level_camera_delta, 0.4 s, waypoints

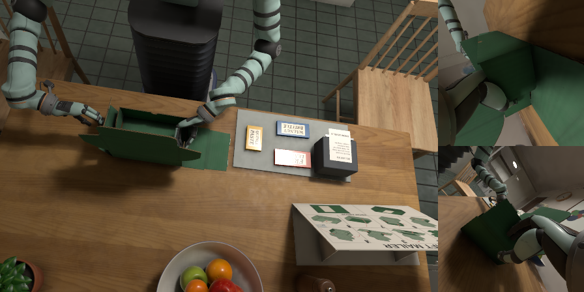R -275 887 386, 50 84 -20, 85 -52 -10, 37, tips 12 14 105, 17 64 105, 3 64 105. L 1 936 337, -10 56 -83, 99 0 -12, 0, tips 8 -35 103, 18 -44 104, 1 -44 104. Base. Camera 977, 12 93 34, 99 -12 0

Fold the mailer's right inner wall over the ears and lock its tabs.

R550500495503498499501t500500500i500501500m500500499 L500510498501500500500t509472484i498517491m503511495 B501500500
